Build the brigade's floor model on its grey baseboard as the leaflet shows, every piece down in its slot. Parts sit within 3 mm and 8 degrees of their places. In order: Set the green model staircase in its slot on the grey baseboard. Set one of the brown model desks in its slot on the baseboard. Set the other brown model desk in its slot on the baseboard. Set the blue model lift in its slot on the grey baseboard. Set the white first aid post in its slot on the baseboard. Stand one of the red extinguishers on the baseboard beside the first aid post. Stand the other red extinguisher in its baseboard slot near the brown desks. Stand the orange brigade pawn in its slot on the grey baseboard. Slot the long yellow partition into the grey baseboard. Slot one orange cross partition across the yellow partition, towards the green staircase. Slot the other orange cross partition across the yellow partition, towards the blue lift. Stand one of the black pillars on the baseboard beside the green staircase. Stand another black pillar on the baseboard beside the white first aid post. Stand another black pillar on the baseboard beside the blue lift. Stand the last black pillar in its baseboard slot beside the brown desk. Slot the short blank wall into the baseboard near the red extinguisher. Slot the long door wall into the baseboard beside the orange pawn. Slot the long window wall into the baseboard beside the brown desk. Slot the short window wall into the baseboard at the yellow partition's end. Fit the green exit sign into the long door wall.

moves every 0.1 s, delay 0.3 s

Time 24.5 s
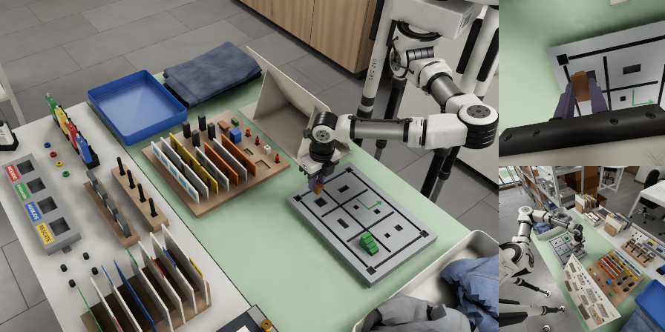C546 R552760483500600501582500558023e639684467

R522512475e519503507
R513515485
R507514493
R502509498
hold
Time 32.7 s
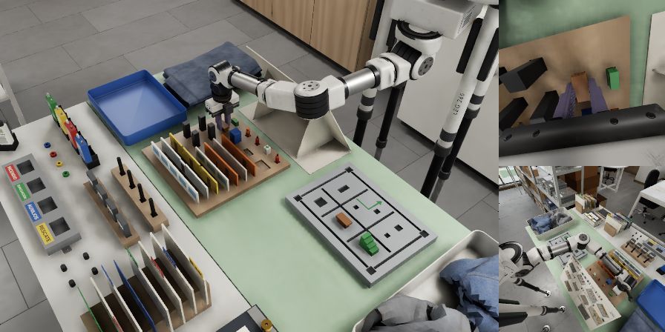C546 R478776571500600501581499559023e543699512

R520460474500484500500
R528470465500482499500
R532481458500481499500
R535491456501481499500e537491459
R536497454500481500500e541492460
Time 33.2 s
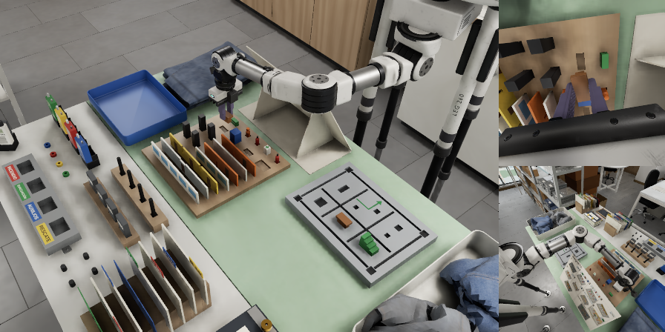C546 R482759566500600500571500570023e547689504

R536499453500481500500e544492463
R536502453500481499500e545496467
R536501453500481499500e547495470
R537500455500481499500e549495473
R539500456500481499500e552494476
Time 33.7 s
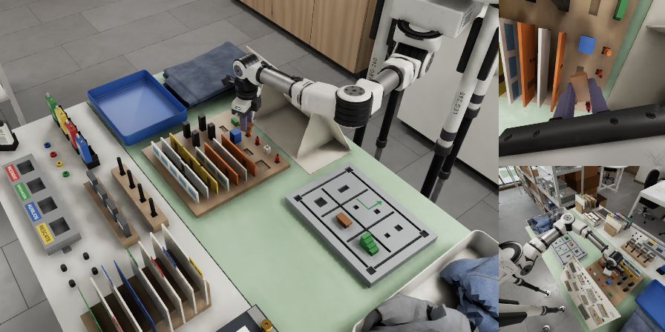C546 R500753543499600501543500590023e567684483

R540500458500481499500e554496479
R542500459500481500500e556496483
R544500461500481500500e558494487
R546500464500482499500
R548500468500482499500
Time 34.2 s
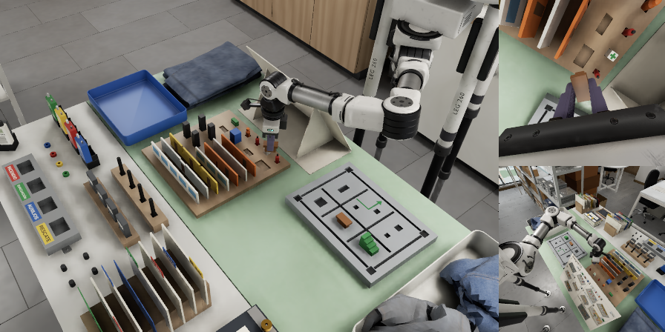C546 R520754520500600501510499599023e594681470

R550500472500481500500e563496499
R553501477500481500500e564494504
R555503482500481499500e561493509
R555507488500482499500
R552512493500483499500
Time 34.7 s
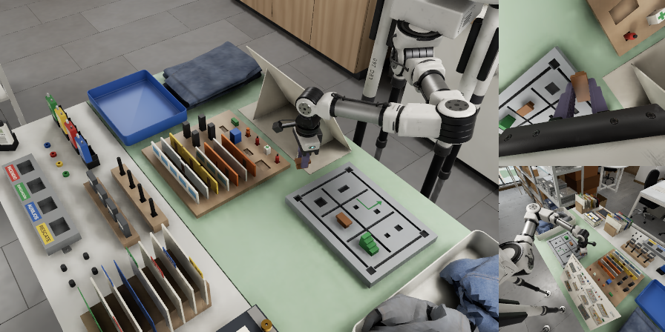C546 R544753503499600501476499597023e625679466

R542519498500486499500
R529523500500490499500
R516523501500494500500
R507518501
R502510500500499500500
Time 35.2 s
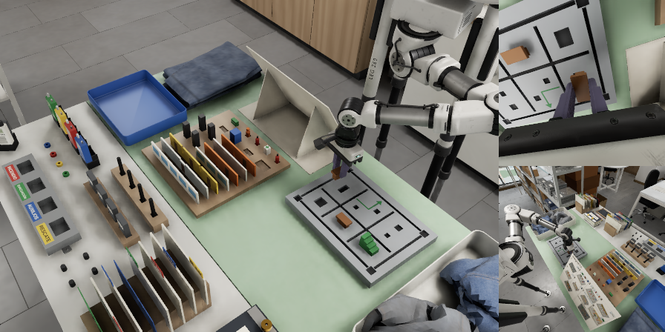C546 R570758497500600500448499585023e655679472

hold
hold
hold
R499507500
R499514499499500500500e495503497
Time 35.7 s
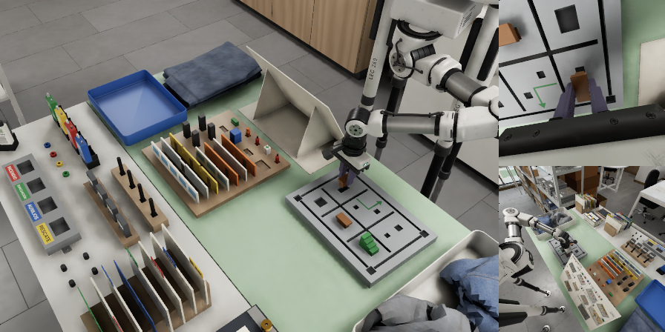C546 R575766498500600501443499582023e658683473

R499514499e496503497
R500509500e496504499
R500507501
R500506500
R500505500
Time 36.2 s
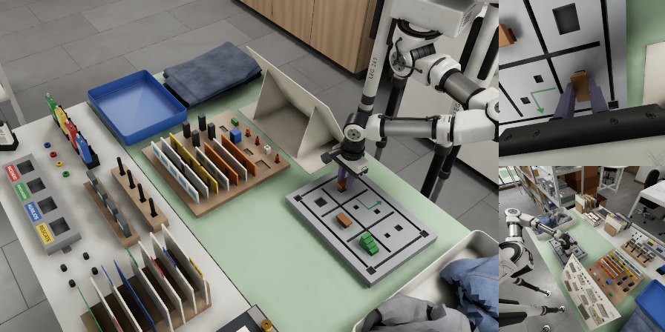C546 R574770497500600500443500582023e657684472

R500504500
hold
hold
R500501500500500500511
hold
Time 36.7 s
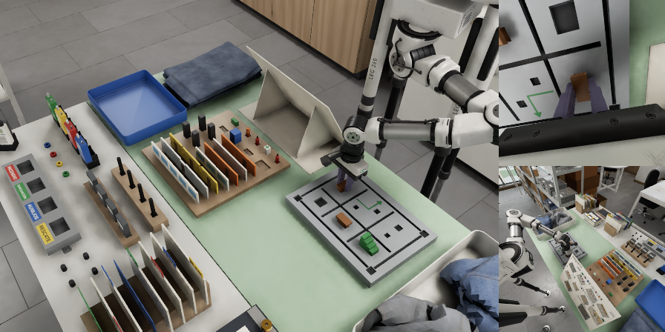C546 R574773497500600500443500582023e656686472

hold
hold
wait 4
R500489500500501500500
R497477499500502500500
R486470496500507500500
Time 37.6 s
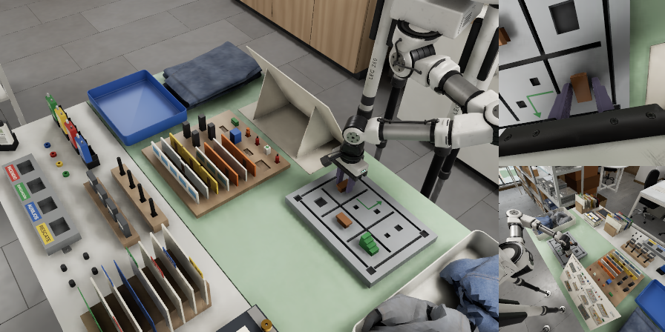C546 R574773497500600500443500582034e656687472

R473470494500513500500
R461476497500517500500e462488489
R455485503500519500500e453494487
R454492512500520500500e448500488
R456497519500520500513e446504491
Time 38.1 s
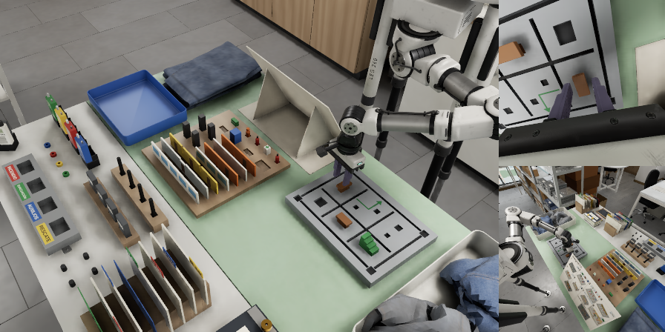C546 R569762496500600500451500587034e653681471

R458499526500520500500e446504494
R460499530500520500500e447504497
R463500533500520500500e449504500
R464500534501520501500e450504504
R465500534501520501500e451504507
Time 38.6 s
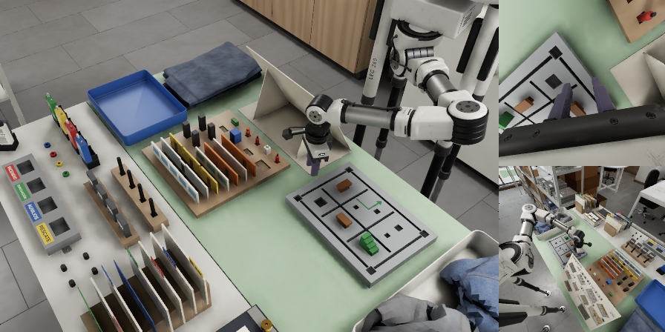C546 R547758502500600500485500599034e626681465

R465500534500520500500e450503510
R465500534500520500500
R464500534500520501500
R464500534500520501500
R464500534500520500500e454504521
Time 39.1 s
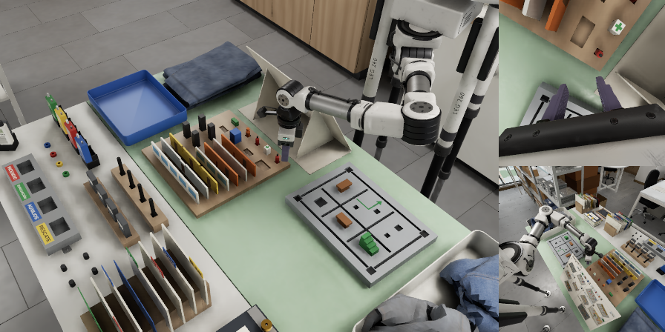C546 R528758520500600500521500598047e600683468

R465500534500520500500e458502522
R465500534500520501500e458502526
R465500535500520501500e461503527
R465499534500519501500e463504529
R468501531501517500500e467507528
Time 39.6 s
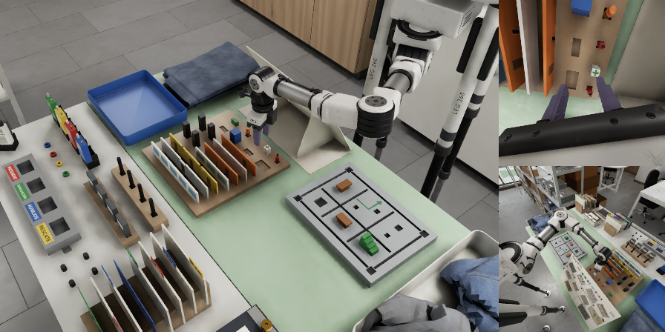C546 R509758537501600500554499584047e575685478

R472502526501513500500e473507525
R480506519500509501500e481504519
R489510512500505501500
R495506505
R498503501
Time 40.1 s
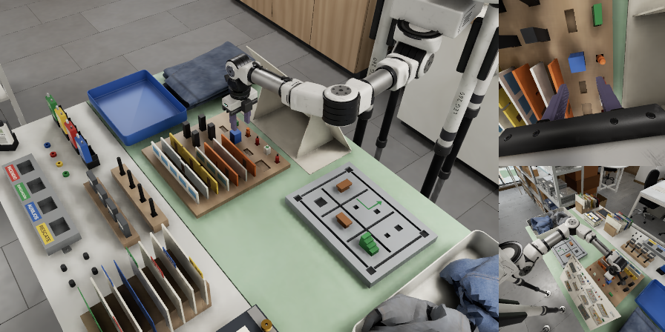C546 R492758553501600501578499563047e557688492

hold
hold
R500509500
R500519500499500500500
R501526500
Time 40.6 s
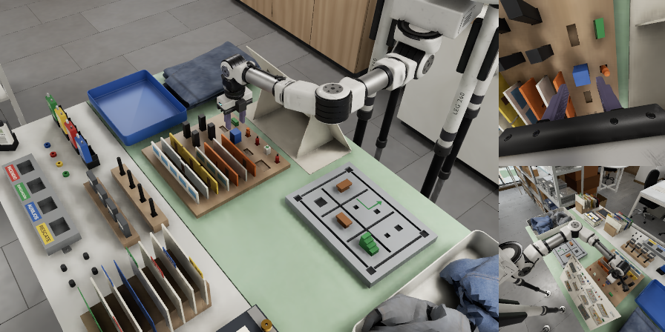C546 R489761556500600501580499559047e554689495

R500526500
R500522499
R500516500e498506500
R500508500
hold
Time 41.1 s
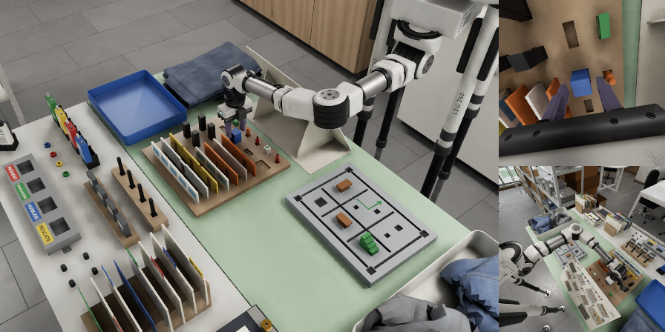C546 R489771556500600500580500559047e553695496

R500499500
R500500500500500500460
R500501500500500500460
R500500500500500500460
hold
R500500500500500500466
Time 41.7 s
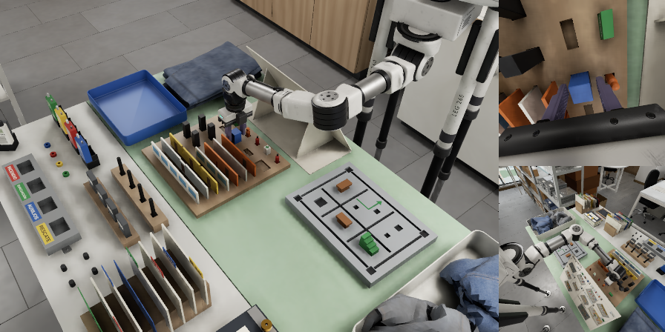C546 R489774556500600500580500559047e553696496

hold
hold
hold
R500489499e501492499
R502478497e503485496
R510468489e511480488
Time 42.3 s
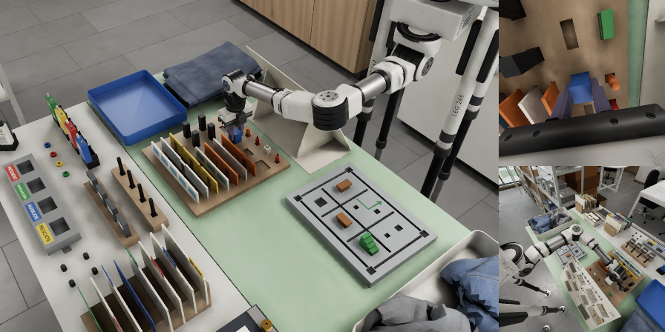C546 R489774556500600500580500559029e553696496

R520468479e521482478
R528472468500501500500e532481470
R535482462e538486468
R538491458e544492467
R538494457e547493469
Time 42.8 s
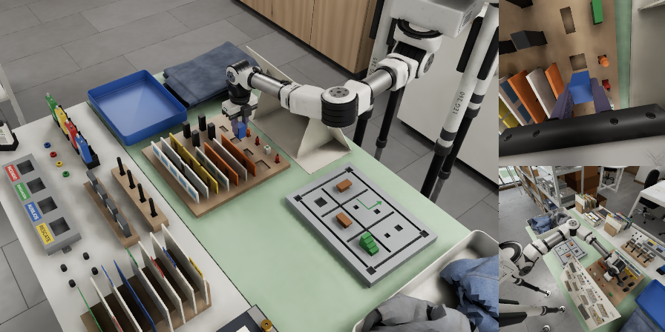C546 R494761550500600500581500559029e558689491

R539499457e549495472
R539500457500501499500e551496475
R539500456e552496479
R539500457e554497482
R538500457e554497486
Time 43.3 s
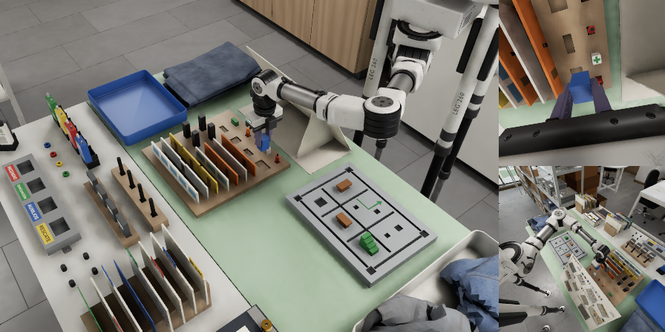C546 R514758529499600500581500559029e581684475

R538500457e555495490
R539501457e555496494
R539501457500501500500e557497497
R538500457e553498501
R536502460e548498504
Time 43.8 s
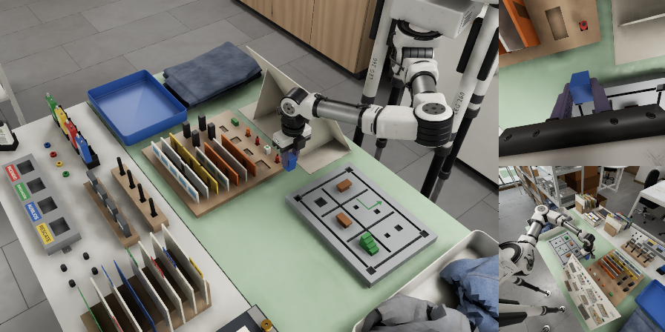C546 R534758507500600501582500558029e609682466

R531506466
R525511473
R515514482
R507515491
R502509497
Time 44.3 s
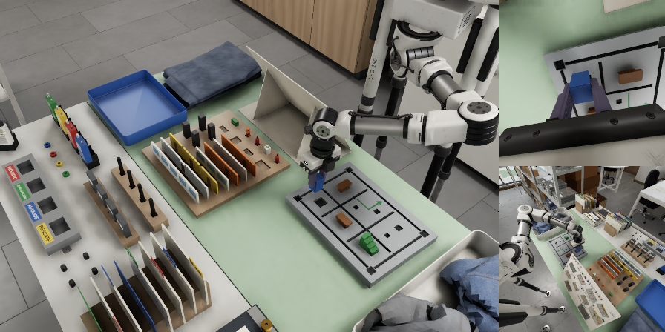C546 R552760487499600501582500557029e636682466

hold
hold
R500507500500501499500
R501514500
R501514500
R500509500
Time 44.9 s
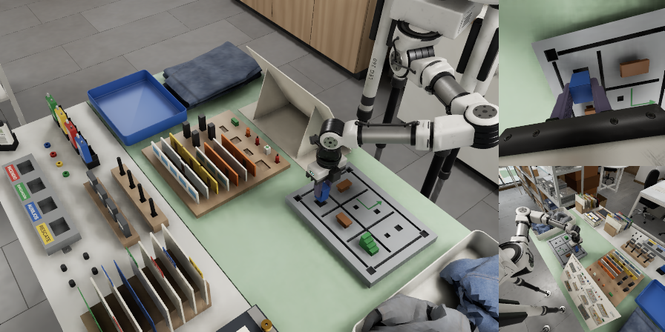C546 R555764484500600501582500557029e641685467

R500506500e497500500
R500506500
R500505500
R500504501
hold
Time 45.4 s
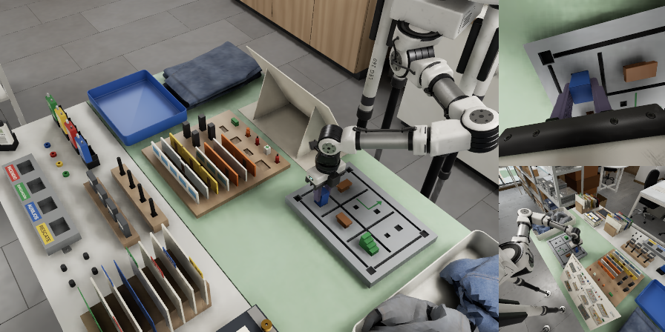C546 R555770484500600501582499557029e640687467

hold
R500501500
hold
R500501500500500500511
hold
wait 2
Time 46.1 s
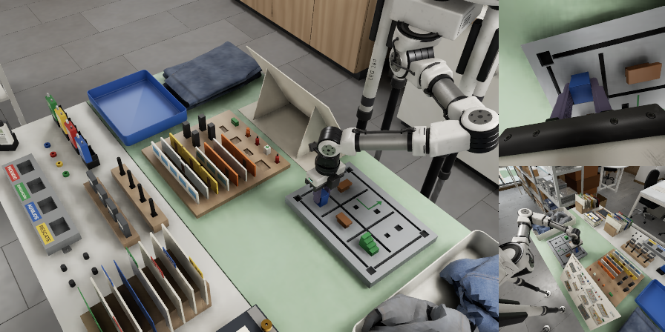C546 R555771484500600501582499557029e640688467

hold
hold
R500489500
R500478501
R497466504
R491461510e494479501
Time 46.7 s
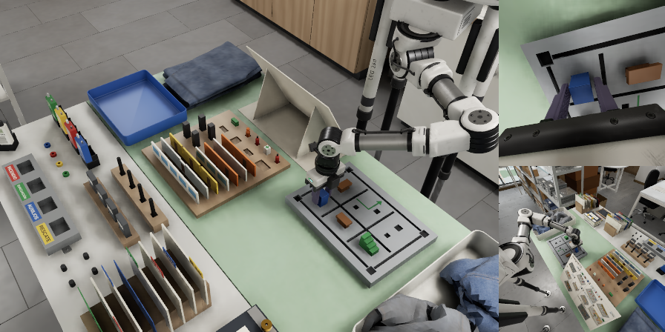C546 R555771484500600501582499557040e640688467

R480469523500499500500e477483498
R469483536e459489496
R464494543
R464498545500499500495
R466500546e446502501
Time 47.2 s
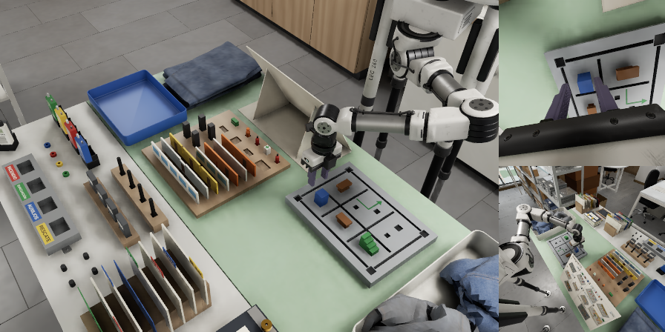C546 R550755490500600500582500557040e637680467

R467501547e446502504
R468500548e446501508
R469500548501499500500e447503511
R471501548e449502514
R474503546e451504517
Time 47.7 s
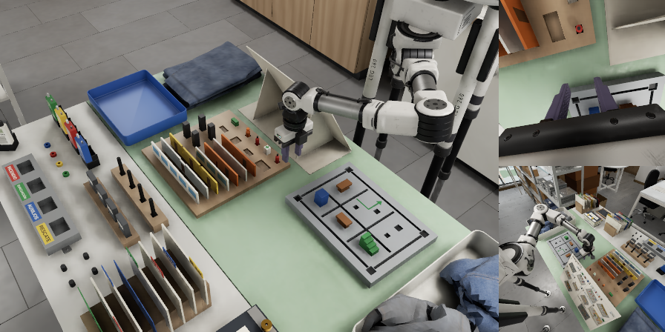C546 R532755514501600500581500558036e609680466

R478506540e458505517
R483509532500499501500e468507514
R489513521e479506510
R495514511e488507506
R498509504
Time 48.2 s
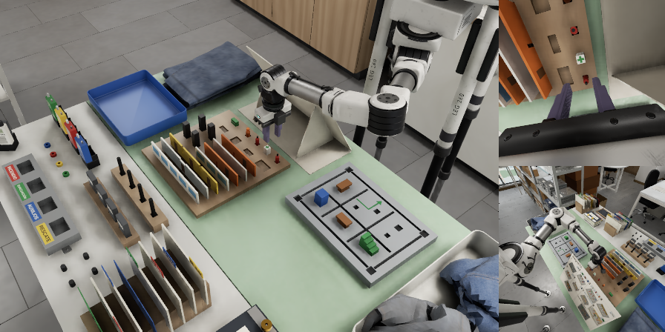C546 R518756536501600500581499559035e583681474

hold
hold
hold
hold
R500511500
R500522501
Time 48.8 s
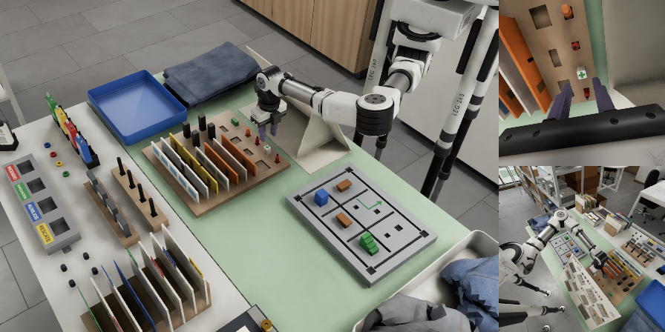C546 R516761541500600500580500560035e577684477

R500530501
R499530500
R500526500e496513502
R500518500e497508500
R500509499e499503500
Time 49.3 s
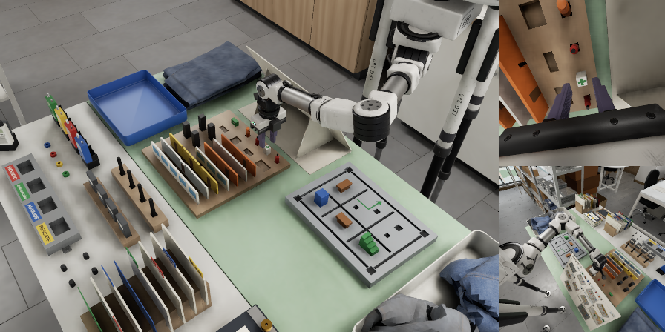C546 R516768541500600501580499560035e576689477

hold
R500501500
R500500500500501500465
hold
R500500500500500500500
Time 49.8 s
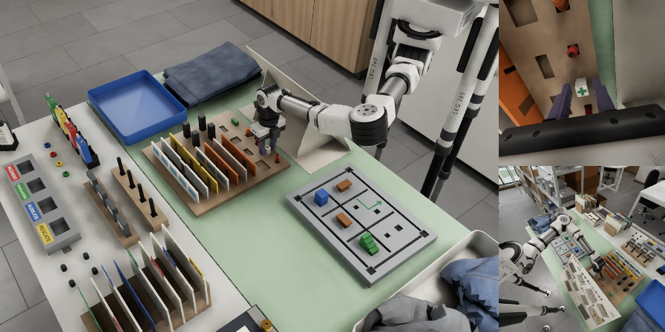C546 R516776541500600500580500560035e575693478

hold
hold
hold
hold
hold
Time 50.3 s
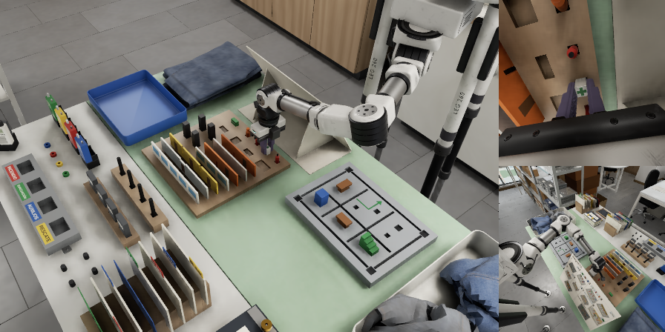C546 R516776541500600500581500559017e575693477

R500488500
R501476499
R502463492
R504458483e519475491
R509463469e529477487
R515472458e539483484
R523483451e549488482
